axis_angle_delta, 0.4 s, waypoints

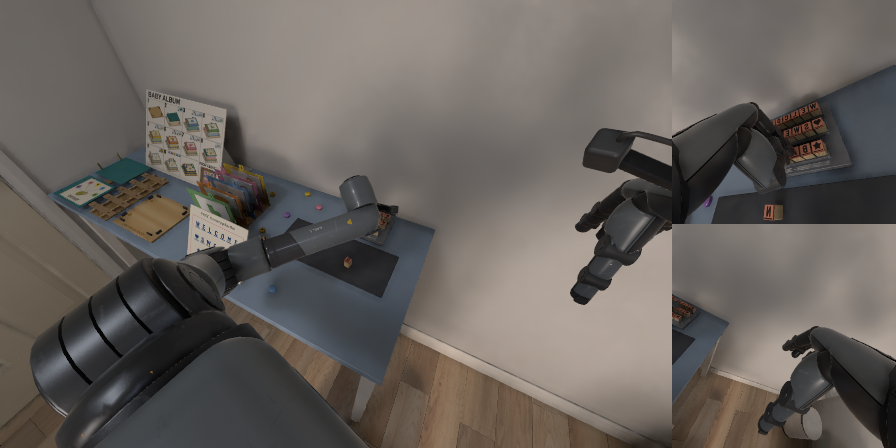R 438 -53 383, 0 0 -100, 100 0 0, 96, tips 17 -13 122, 29 106 123, 6 107 125, -18 107 121. L 593 357 53, 1 0 -100, -85 -53 -1, 0, tips 23 -43 81, 23 -47 124, 6 -44 75, -13 -40 67. Camera 108 52 621, 53 46 -71, 65 -76 0

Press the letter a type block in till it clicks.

right position: 0.2 0.1 -0.1; rotation: -0.31 0.94 -0.15 0.1
left position: -0.2 1.2 0.9; rotation: -0.05 1.00 -0.04 1.1; thumb: 0.0 -0.1 0.0; index: 0.0 -0.1 0.0; middle: 0.0 0.0 0.0; ring: 0.0 0.0 0.0
